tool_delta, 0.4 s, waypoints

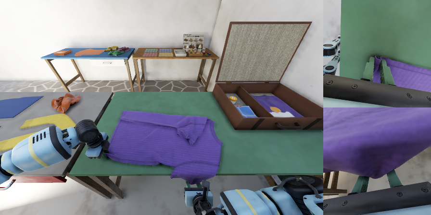R 158 664 169, 0 65 76, 100 0 0, 40. L -299 565 267, 1 100 1, -2 -1 100, 15. Base. Head 0 41. Camera 1379, 0 66 75, 100 0 0

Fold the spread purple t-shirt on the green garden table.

R500500501500500500480 L500508505501500500491 B500500500 E500500
